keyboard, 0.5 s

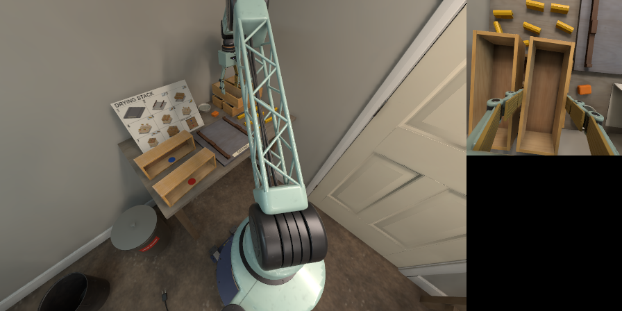R -24 544 1105, 0 100 0, -76 0 -65, 110. Base. Camera 690, 0 76 65, 100 0 0

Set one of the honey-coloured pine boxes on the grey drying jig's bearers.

> d1 r15 s13 e2 x9
